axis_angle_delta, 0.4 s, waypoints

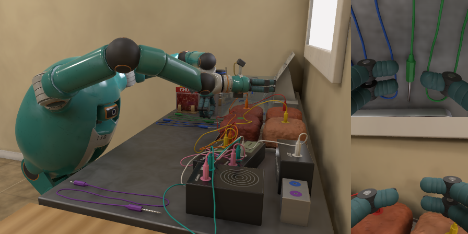R 772 52 195, 90 44 -4, 44 -90 4, 22, tips 0 -20 129, 12 19 131, -12 19 131. L 520 186 25, 6 -6 -100, 14 99 -5, 22, tips 0 20 130, 12 -19 131, -12 -20 131. Base. Camera 803 -980 346, -34 91 -26, 94 34 -1

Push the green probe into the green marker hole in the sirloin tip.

right position: 0.0 0.0 0.0; rotation: -0.29 0.61 -0.74 0.8; gripper: 2.2; thumb: 0.0 -0.1 0.0; index: 0.0 0.0 0.0; middle: 0.0 0.0 0.0
left position: 0.1 0.0 -1.0; rotation: -0.01 -0.06 -1.00 0.5; gripper: 2.2; thumb: 0.0 0.1 0.0; index: 0.0 -0.1 0.0; middle: 0.0 0.0 0.0
base: 0.0 0.0 0.0
